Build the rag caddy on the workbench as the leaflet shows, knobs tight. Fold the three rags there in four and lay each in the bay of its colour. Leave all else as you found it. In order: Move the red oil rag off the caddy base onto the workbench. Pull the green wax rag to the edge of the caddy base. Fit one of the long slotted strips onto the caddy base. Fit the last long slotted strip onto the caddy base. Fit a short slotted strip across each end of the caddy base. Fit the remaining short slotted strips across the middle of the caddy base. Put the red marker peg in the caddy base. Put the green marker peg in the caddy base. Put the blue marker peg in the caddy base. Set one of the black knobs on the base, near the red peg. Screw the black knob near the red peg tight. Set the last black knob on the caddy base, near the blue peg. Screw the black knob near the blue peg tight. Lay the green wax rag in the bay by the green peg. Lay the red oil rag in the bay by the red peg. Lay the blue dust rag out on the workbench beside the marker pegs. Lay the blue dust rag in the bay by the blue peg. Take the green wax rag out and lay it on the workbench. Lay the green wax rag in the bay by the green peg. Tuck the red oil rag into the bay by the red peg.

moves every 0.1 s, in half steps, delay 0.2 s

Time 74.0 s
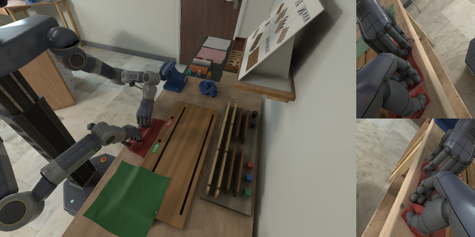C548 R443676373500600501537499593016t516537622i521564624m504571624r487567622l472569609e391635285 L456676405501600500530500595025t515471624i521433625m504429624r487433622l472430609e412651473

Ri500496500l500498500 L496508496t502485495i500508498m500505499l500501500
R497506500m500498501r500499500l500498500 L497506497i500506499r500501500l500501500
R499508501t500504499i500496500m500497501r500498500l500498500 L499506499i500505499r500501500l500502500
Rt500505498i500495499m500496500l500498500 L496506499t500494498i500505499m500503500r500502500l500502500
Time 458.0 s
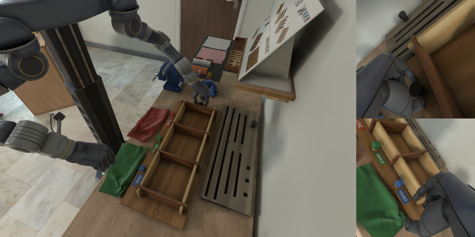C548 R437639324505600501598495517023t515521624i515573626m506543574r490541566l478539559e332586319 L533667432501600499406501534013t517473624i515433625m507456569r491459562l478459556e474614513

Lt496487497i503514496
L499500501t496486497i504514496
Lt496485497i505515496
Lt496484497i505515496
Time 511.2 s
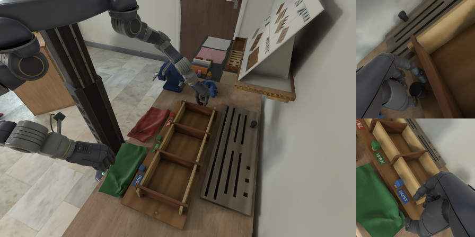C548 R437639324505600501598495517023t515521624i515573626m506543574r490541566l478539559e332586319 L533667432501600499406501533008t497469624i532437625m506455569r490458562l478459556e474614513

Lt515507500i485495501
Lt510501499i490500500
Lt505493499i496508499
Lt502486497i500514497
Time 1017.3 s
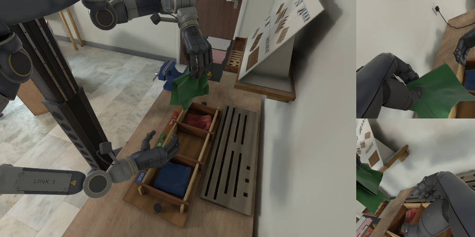C548 R489617340525516595597494475056t515511624i521582626m504583625r488583622l472585609e378588283 L513580376510596474468528591000t516456622i520441625m504441625r487446622l472444609e486556488

R499496510516510503500 L498468506496490499500
R500498506511508502500 L498476506497492500500
R499498504507504501500 L497486503
L499494501
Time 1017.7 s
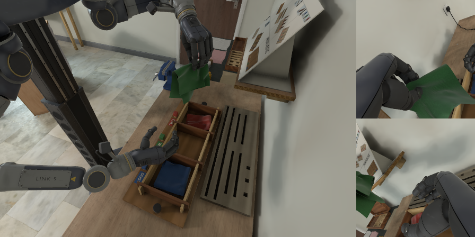C548 R489616341533505594594499467056t515511624i521582626m504583625r488583622l472585609e375594286 L513572377513595472461531587000t516456622i520441625m504441625r487446622l472444609e485552489

hold
hold
hold
hold
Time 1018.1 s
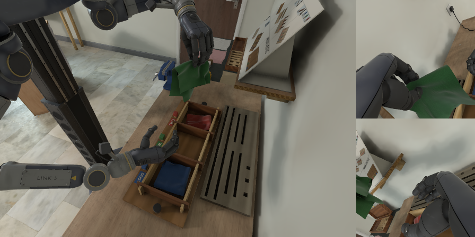C548 R490616341534503594594500466056t515511624i521582626m504583625r488583622l472585609e375594286 L513571377513595472460530586000t516456622i520441625m504441625r487446622l472444609e485551489

hold
hold
hold
hold
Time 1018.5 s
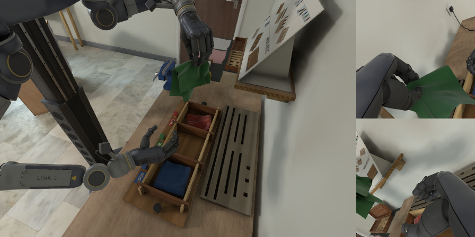C548 R490616341534503594594500466056t515511624i521582626m504583625r488583622l472585609e375594286 L513571378513595472460530586000t516456622i520441625m504441625r487446622l472444609e485551489

hold
hold
hold
hold
hold
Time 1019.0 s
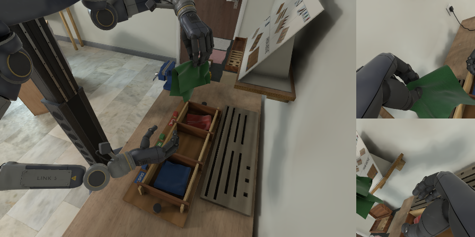C548 R490616341534504594594500466056t515511624i521582626m504583625r488583622l472585609e375594286 L513571377513595472460530586000t516456622i520441625m504441625r487446622l472444609e485551489

hold
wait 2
B493500500
B481500500
B467501500
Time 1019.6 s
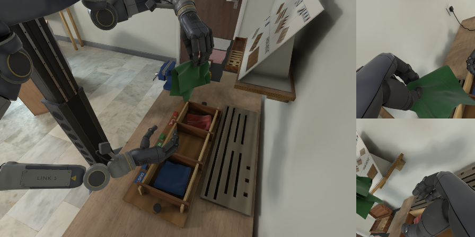C548 R490616341534503594594500466056t515511624i521582626m504583625r488583622l472585609e374594287 L513572377513595472460530586000t516456622i520441625m504441625r487446622l472444609e484551490

B455501500
B446501500
L489496506499498499500 B441500501
B441500501
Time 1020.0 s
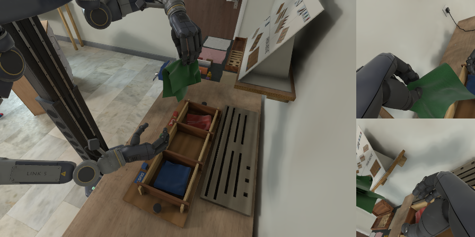C548 R475616347534503594594500466056t515511624i521582626m504583625r488583622l472585609e356594293 L499572383513595472460530587000t516456622i520441625m504441625r487446622l472444609e467551497

B445501500
B453501500
B464501500
B477500500
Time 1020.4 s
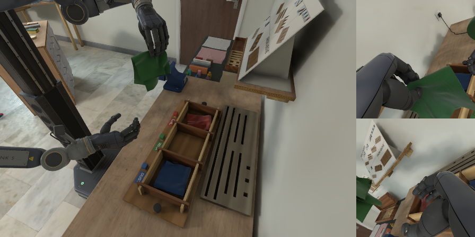C548 R450615356534503594594500466056t515511624i521582626m504583625r488583622l472585609e335594302 L474571393514595472459531586000t516456622i520441625m504441625r487446622l472444609e445551505

B490500500
hold
L508502497
hold
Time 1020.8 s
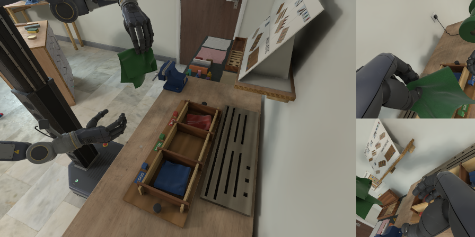C548 R442615360534504594594500466056t515511624i521582626m504583625r488583622l472585609e329594304 L466571396514595472459531586000t516456622i520441625m504441625r487446622l472444609e439551507

hold
R490494505499500499500
hold
hold
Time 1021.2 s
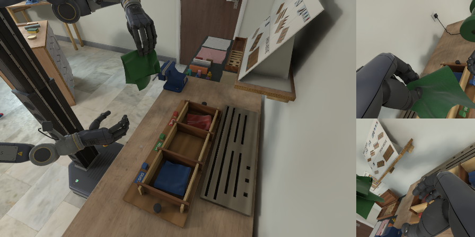C548 R444616359534504594594500466056t515511624i521582626m504583625r488583622l472585609e329594304 L468572395513595472459531586000t516456622i520441625m504441625r487446622l472444609e439551507

hold
hold
hold
hold
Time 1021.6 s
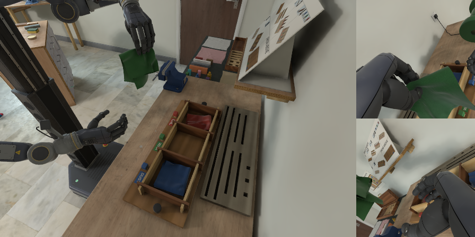C548 R444616359534504594594500466056t515511624i521582626m504583625r488583622l472585609e329594304 L467571395513595472459531586000t516456622i520441625m504441625r487446622l472444609e439551507

hold
hold
hold
hold
